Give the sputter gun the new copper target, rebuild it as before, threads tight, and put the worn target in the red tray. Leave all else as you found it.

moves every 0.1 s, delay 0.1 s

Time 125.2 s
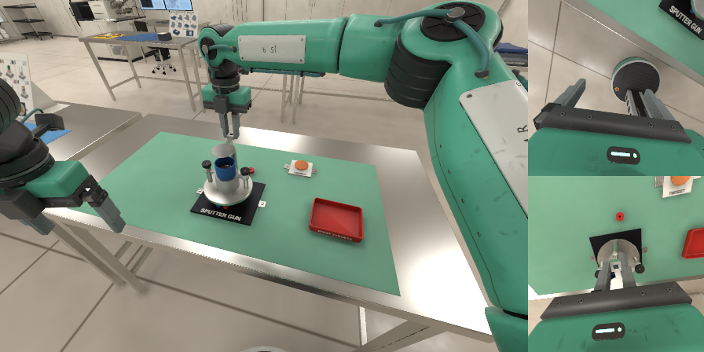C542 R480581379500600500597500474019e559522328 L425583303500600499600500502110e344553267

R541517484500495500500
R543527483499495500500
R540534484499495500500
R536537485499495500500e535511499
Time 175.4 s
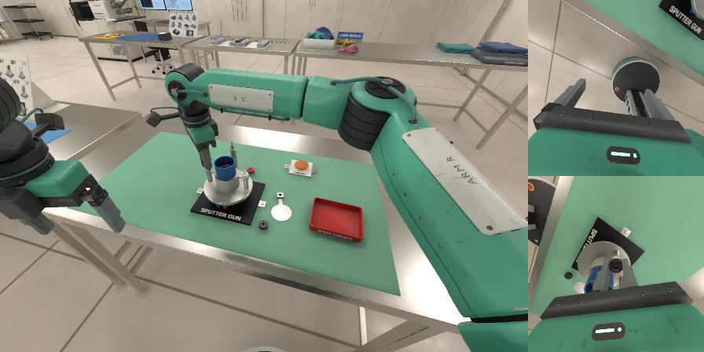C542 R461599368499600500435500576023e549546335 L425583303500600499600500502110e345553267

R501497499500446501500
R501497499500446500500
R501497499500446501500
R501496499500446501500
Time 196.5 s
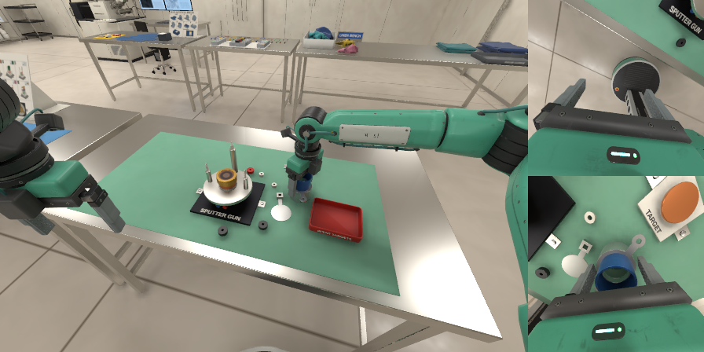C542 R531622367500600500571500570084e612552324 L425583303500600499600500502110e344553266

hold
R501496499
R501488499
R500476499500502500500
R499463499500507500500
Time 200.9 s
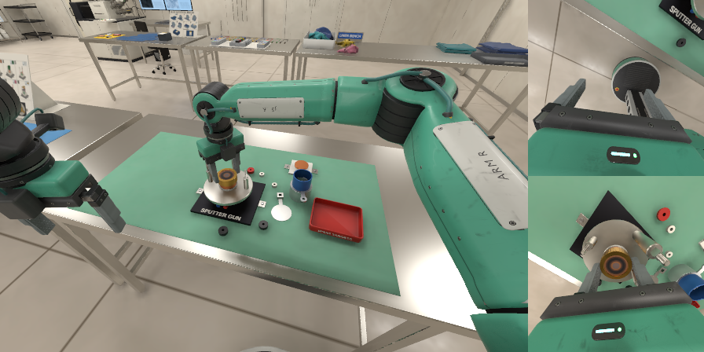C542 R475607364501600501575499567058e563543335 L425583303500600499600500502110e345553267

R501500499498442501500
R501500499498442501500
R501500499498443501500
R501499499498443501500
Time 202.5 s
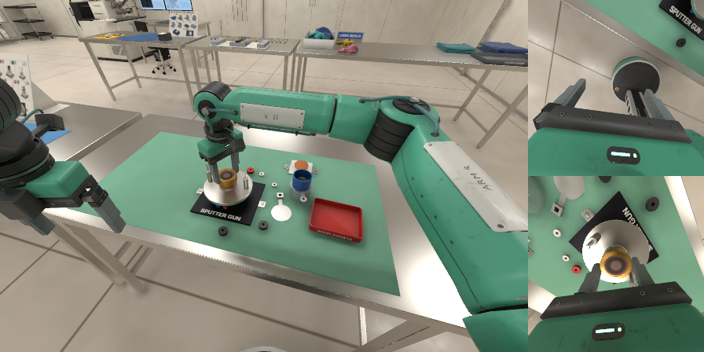C542 R475607364500600500438500422062e564554337 L425583303500600499600500502110e344553266

R501500499500499500500
R501499499500523500500
R501499499500545500500e500494499
R501499499500555500500
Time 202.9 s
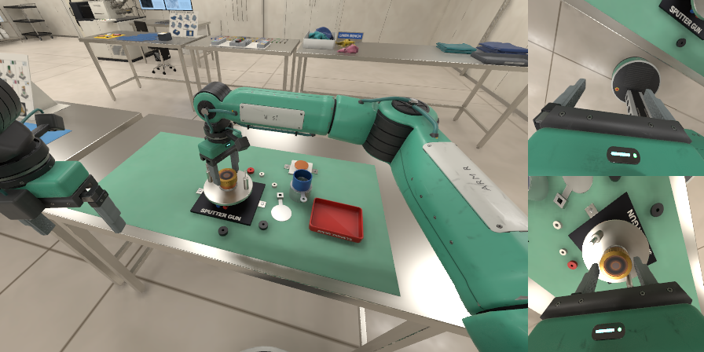C542 R475607364500600499434500425065e564554337 L425583303500600499600500502110e344553266

R501498499500557499500
R501499499500557499500
R501500499501557500500
R501499499501557500500
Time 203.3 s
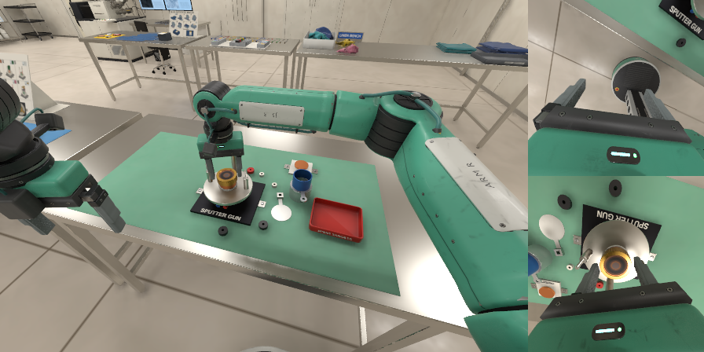C542 R475607364500600499400501508065e564551336 L425583303500600499600500502110e344553267

R501498499500557500500
R501499499500557500500
R501499499500557500500
R501499499500557500500
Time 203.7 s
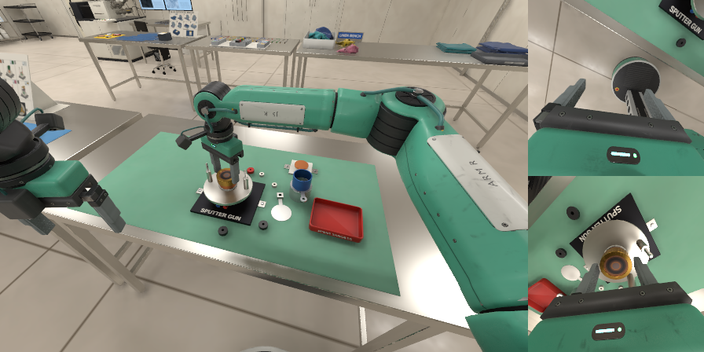C542 R475607364500600500439500579065e564549336 L425583303500600499600500502110e344553267

R501499499500557500500
R501499499500557500500
R501499499500557500500e499490498
R501499499500557499500
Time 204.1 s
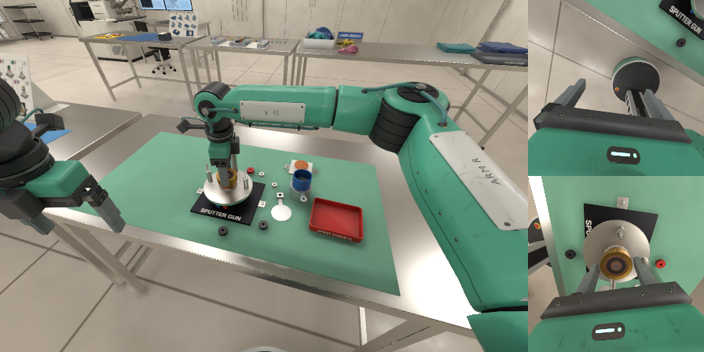C542 R475607364499600500518500598065e564546336 L425583303500600499600500502110e344553266

R501499499500557499500
R501500499500557500500
R501499499501557500500
R502499499500557499500
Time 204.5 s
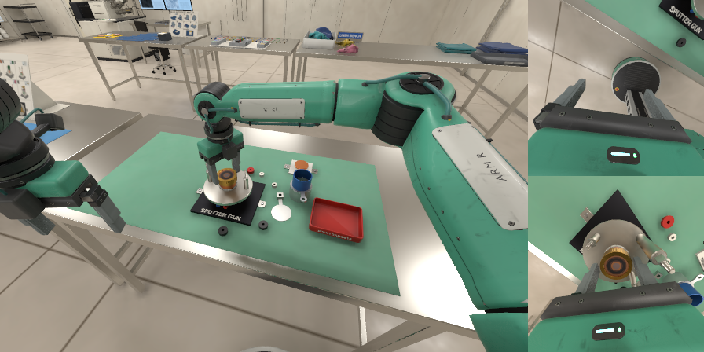C542 R475607364500600500585500552065e564542335 L425583303500600499600500502110e344553266

R501499499500557500500
R501499499500557500500
R501499499500553499500
R501499499500534499500
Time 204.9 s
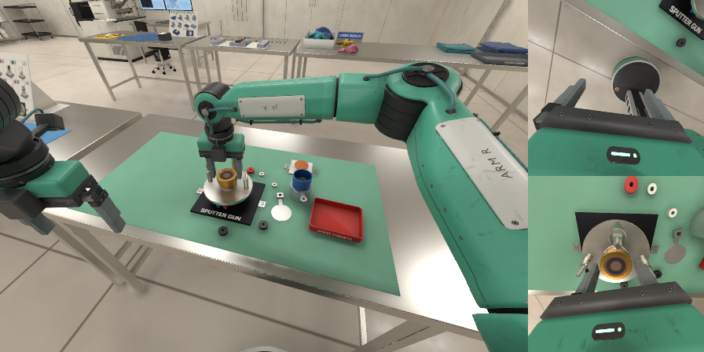C542 R475607364500600500598500482065e563540334 L425583303500600499600500502110e344553266

hold
hold
R501499499500500500460
R501499499500500500460
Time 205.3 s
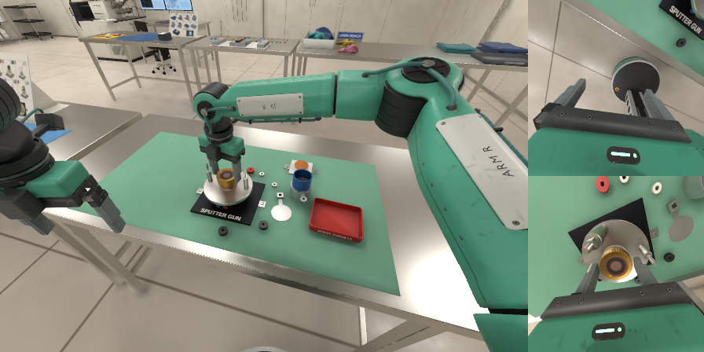C542 R475607364501600500589500454065e563538334 L425583303500600499600500502110e344553267

R501499499500500501460
R501499499500500501490
R501499499500496500490
R501499499501476500490
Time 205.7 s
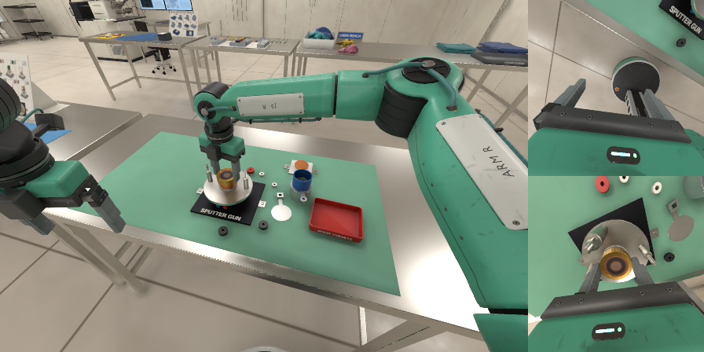C542 R475607364500600500589500454057e563538334 L425583303500600499600500502110e344553266

R501499499501455501500
R501499499500445501500
R501499499500444501500
R501499499500443501500e501508502
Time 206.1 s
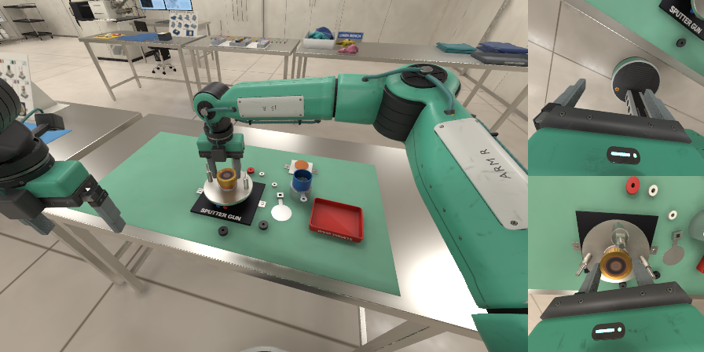C542 R475607364501600500600499506057e563541334 L425583303500600499600500502110e345553266

R501499499500443501500
R501499499499443502500
R501499499499443502500
R501499499499443501500
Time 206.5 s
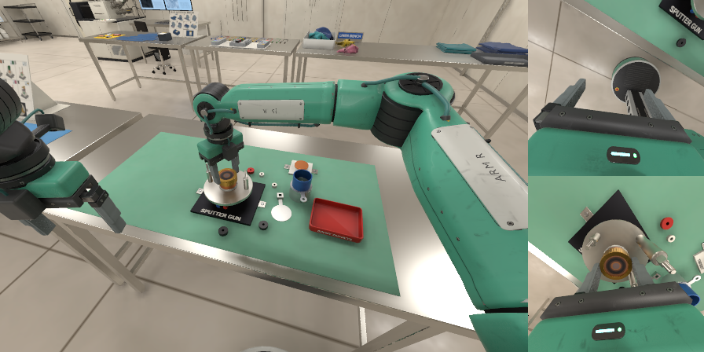C542 R475607364501600501563499578057e564544335 L425583303500600499600500502110e345553267

R501499499499443501500
R501499499499443501500
R501498499498443501500
R501498499498443501500
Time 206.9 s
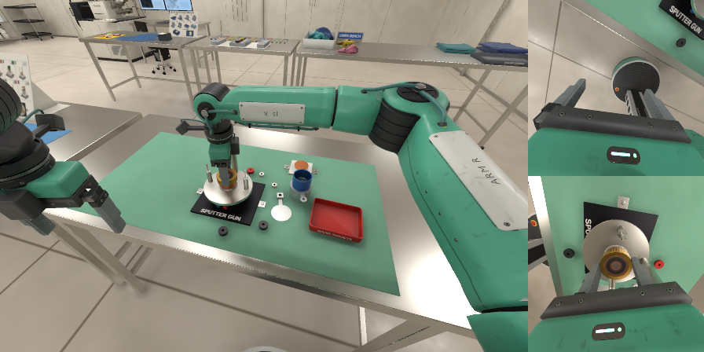C542 R475607364500600501474499597057e565549336 L425583303500600499600500502110e344553267

R501498499498443500500e499505500
R501499499499443500500
R501499499499443500500
R501498499499443500500
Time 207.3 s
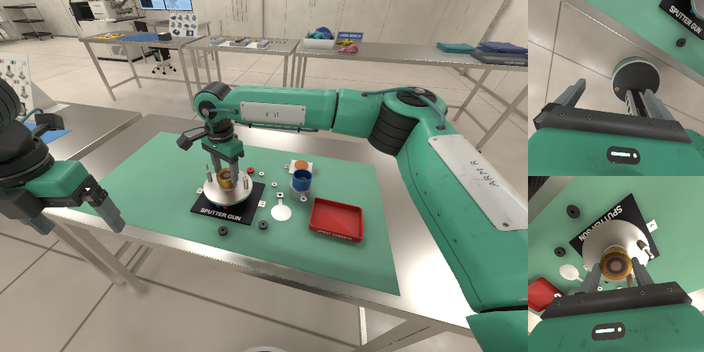C542 R475607364499600500416499555057e565550336 L425583303500600499600500502110e344553267

R501498499500443500500
R501498499500443500500
R501498499500446500500
R501499499500458500500
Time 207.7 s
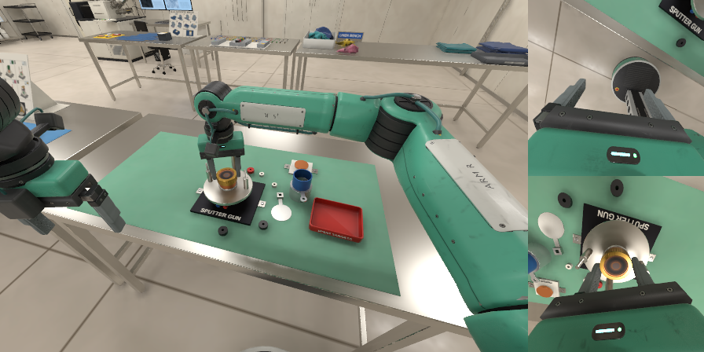C542 R475607364500600499403500474057e565553337 L425583303500600499600500502110e344553266

R501499499500472500510
R501499499500486500508
R501499499
hold
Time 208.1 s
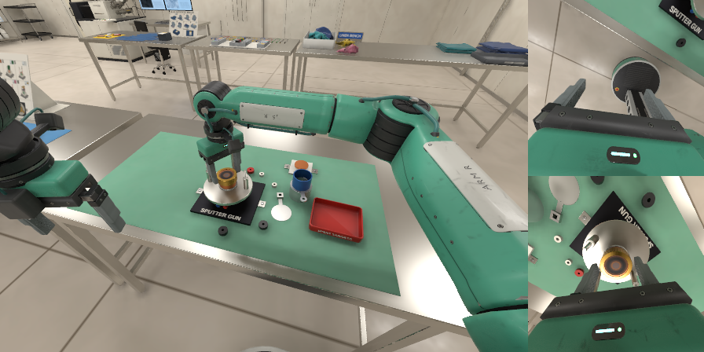C542 R475606364501600499424500435066e564554337 L425583303500600499600500502110e344553267

hold
hold
R501499499500523500500
R501499499501546500500e500493499
R501499499501556500500
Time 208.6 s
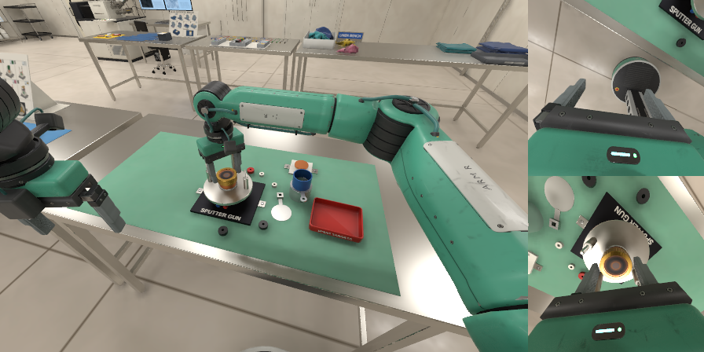C542 R475606364500600499412500453065e564553337 L425583303500600499600500502110e344553266

R501498499500557500500
R501499499499558500500
R501499499500557500500
R501499499500557500500
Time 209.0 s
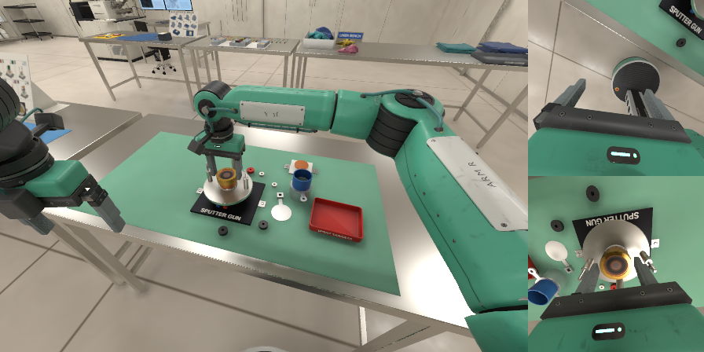C542 R475606364500600499410500544065e564550336 L425583303500600499600500502110e344553266

R501499499500557500500
R501499499500557500500
R501499499500557499500
R501499499500557499500
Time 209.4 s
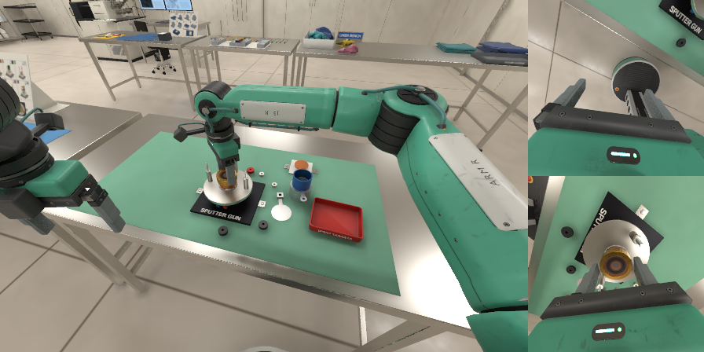C542 R475606364499600500462500592065e565549336 L425583303500600499600500502110e344553267

R501499499500557500500
R501499499501557500500
R501499499501557500500e498489498
R501499498500557500500
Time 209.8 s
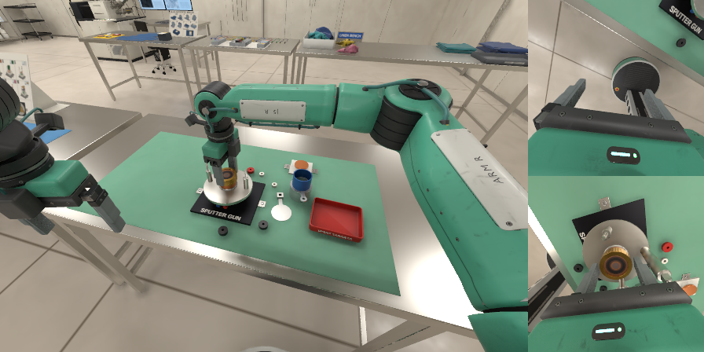C542 R475606364500600500543500590065e564546336 L425583303500600499600500502110e344553267

R501499499500557500500
R501499499500557499500
R501499499500557499500
R501499499500557500500
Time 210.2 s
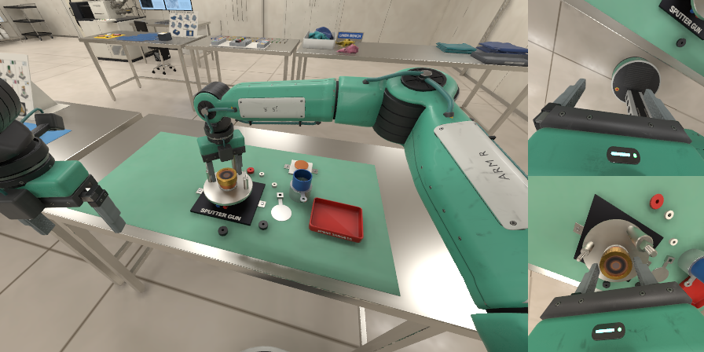C542 R475607364500600500596500528065e564542335 L425583303500600499600500502110e344553266

R501498499500557500500
R501499499500557500500
R501499499500553500500
R501499499500534500500
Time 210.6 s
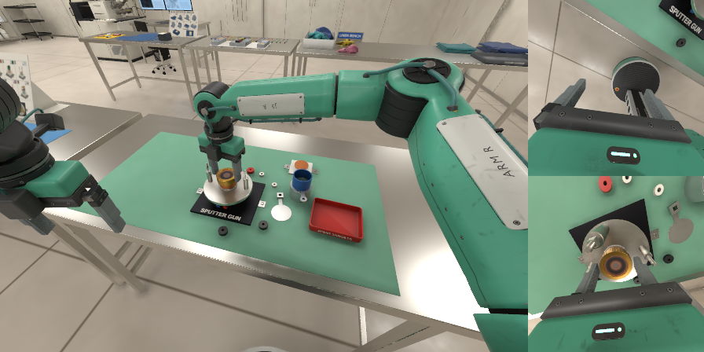C542 R475607364500600500586500448065e563538334 L425583303500600499600500502110e344553267

hold
R501499499500502500500
R501499499500500500460
R501499499500500500460
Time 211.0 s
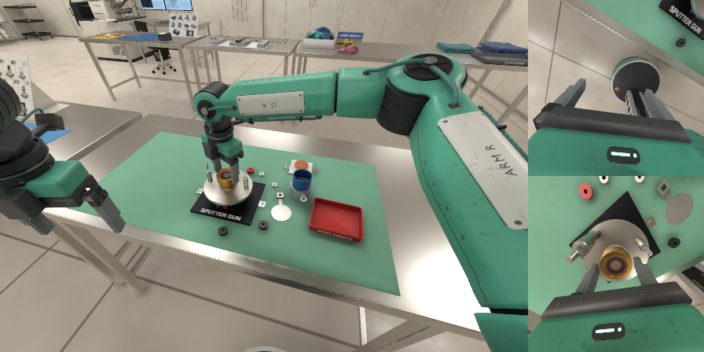C542 R475606364500600500573500432063e563537333 L425583303500600499600500502110e344553267

R501499499500499500460
R501499499500499500490
R501499499500496500490
R501499499500477500490
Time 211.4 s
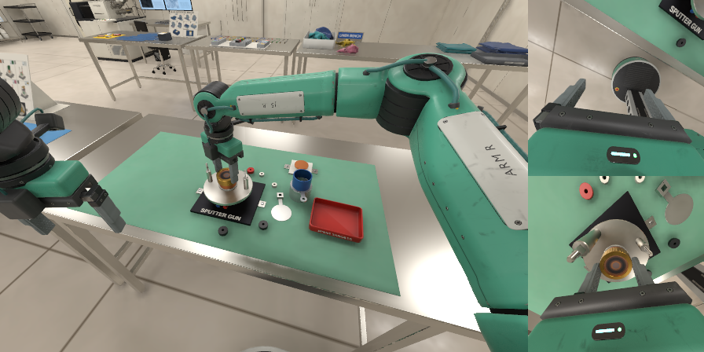C542 R475606364500600500575500434058e563537334 L425583303500600499600500502110e344553267

R501499499500456500500
R501499499500445500500
R501499499500443501500e501508502
R501499499500443501500
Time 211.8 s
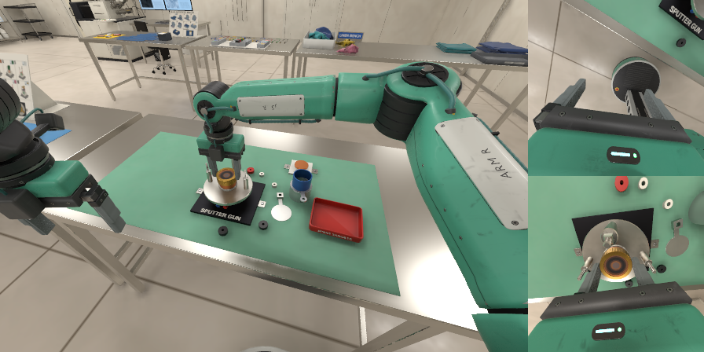C542 R475606364500600500600500500058e563540334 L425583303500600499600500502110e344553266

R501499499500443501500
R501499499500443501500
R501499499500443501500
R501499499500443501500
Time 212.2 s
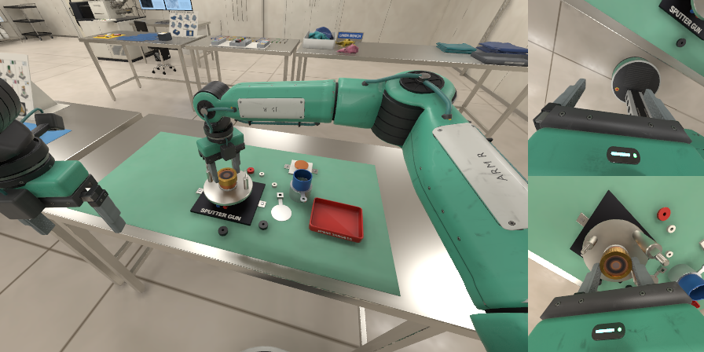C542 R475606364501600500575499567058e564543335 L425583303500600499600500502110e344553266

R501499499499443501500
R501499499499443501500
R501499499499443501500
R501499499499443501500
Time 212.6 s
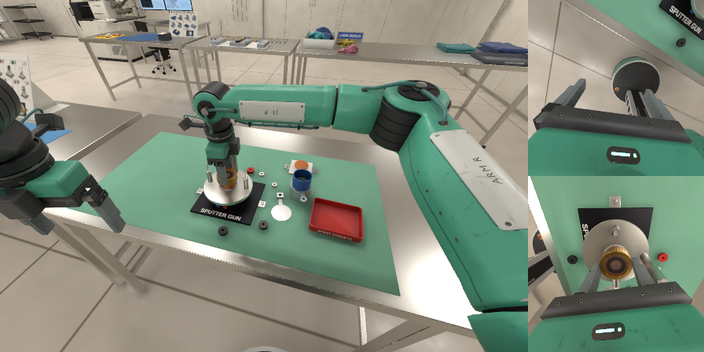C542 R475606364500600501490499600058e565548336 L425583303500600499600500502110e344553267

R501499499499443501500e499506501
R501499499499443500500
R501499499499443500500
R501499499499443500500
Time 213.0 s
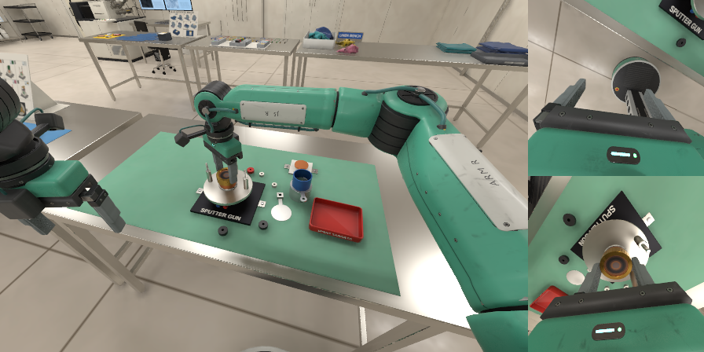C542 R475606364499600500426499567058e565549336 L425583303500600499600500502110e344553267

R501499499499443500500
R501499499500443500500
R501499499500443500500
R501499499500443500500
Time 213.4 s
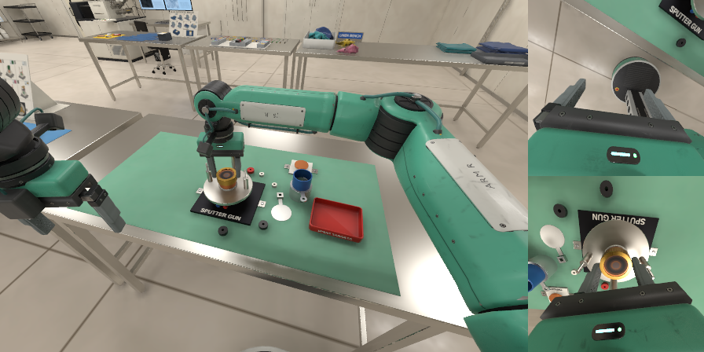C542 R475606364500600499400500491058e565552337 L425583303500600499600500502110e344553267

R501499499500445500500
R501499499500458500500e498501500
R501499499500473500510
R501499499500486501507
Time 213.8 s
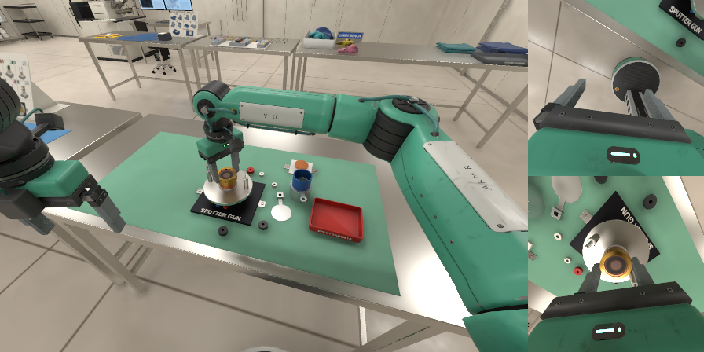C542 R475606364501600500429500429058e564554337 L425583303500600499600500502110e344553267

hold
hold
R501499498500504500500
R501499498500524499500
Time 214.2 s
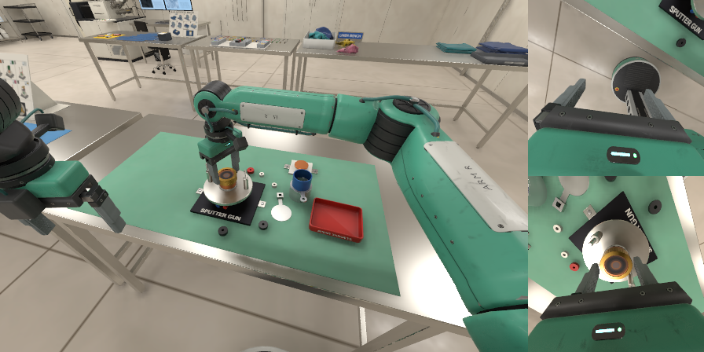C542 R475606364500600499434500425065e565554337 L425583303500600499600500502110e344553266

R501499499500545499500
R501499499500555500500
R501499499501556500500
R501499499500557500500
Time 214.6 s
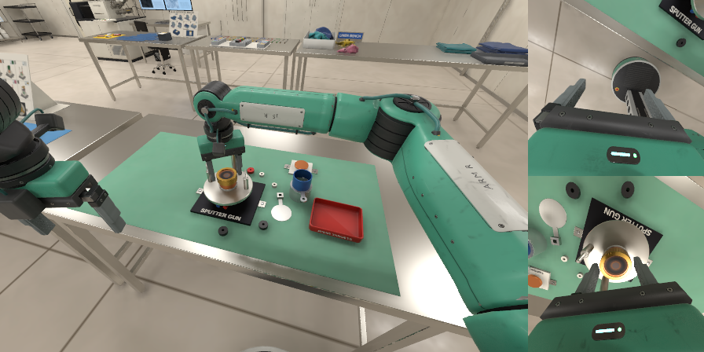C542 R475606364500600500401500488065e565552337 L425583303500600499600500502110e344553266

R501499499500557500500
R501499499500557500500e499493499
R501499499500557500500
R501499499500557500500
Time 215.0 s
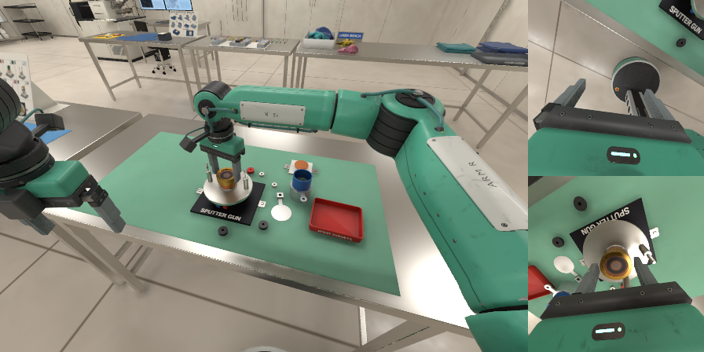C542 R475606364500600500418500558065e565550336 L425583303500600499600500502110e344553266

R501499499500557500500
R501499499500557499500
R501499499500557499500
R501499499500557500500
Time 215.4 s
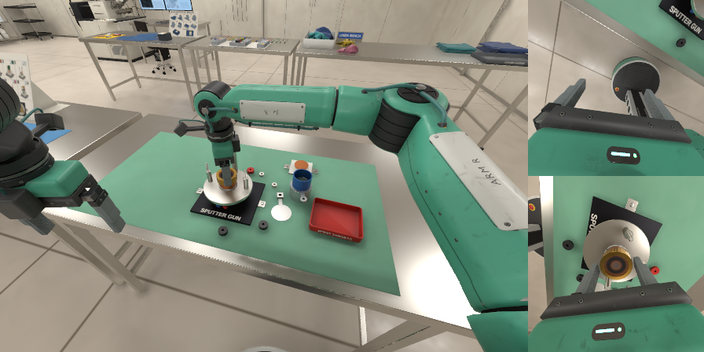C542 R475606364500600500488500599065e564548336 L425583303500600499600500502110e344553267

R501499499500557500500
R502499499500557500500
R501498499501557499500
R501499499500557499500e496490498
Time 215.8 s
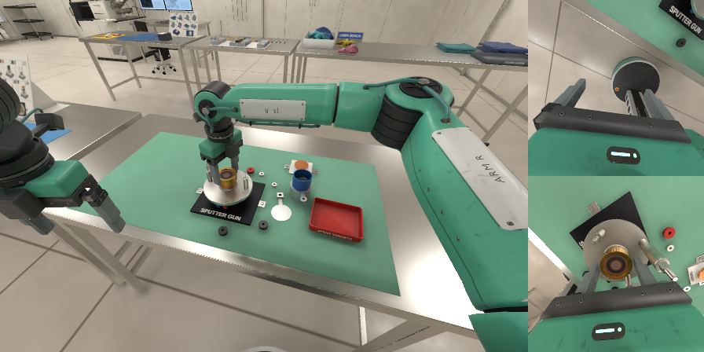C542 R475606364499600500566500576065e564545335 L425583303500600499600500502110e344553267

R501499499500557500500
R501499499500557500500
R501499499500557500500
R501498500500557499500
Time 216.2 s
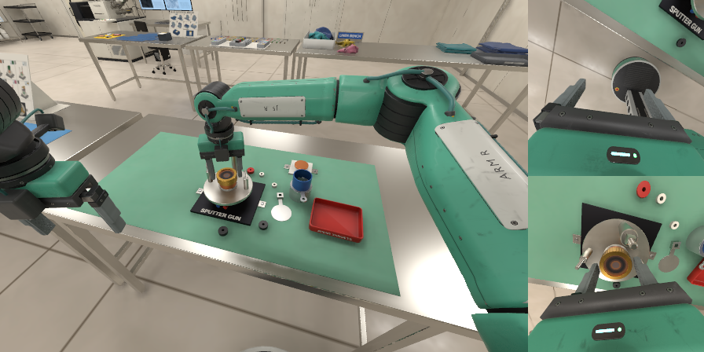C542 R475606364500600500600500492065e564540334 L425583303500600499600500502110e344553266

R501499499500557499500
R501499499501557499500
R501499498500553500500
R501499498500534500500
